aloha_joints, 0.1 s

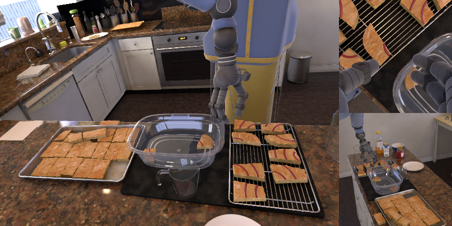R joints 118 10 -118 125 -53 -5 -132, 595 102 146, 22 14 -97, 88 -46 13, 54, tips 0 -39 176, 15 37 178, -15 37 178. Torso joints 784. Base. Camera 1229 297 615, -67 -49 -55, -50 85 -15
[2.061, 0.177, -2.066, 2.186, -0.929, -0.081, -2.301, 0.35, 0.000, -0.039, 0.176, 0.015, 0.037, 0.178, -0.015, 0.037, 0.178, 0.784, 0.000, 0.000, 0.000]

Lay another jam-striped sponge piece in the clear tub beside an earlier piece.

[2.055, 0.115, -2.067, 2.129, -0.917, 0.006, -2.519, 0.35, 0.000, -0.039, 0.176, 0.015, 0.037, 0.178, -0.015, 0.037, 0.178, 0.785, 0.000, 0.000, 0.000]
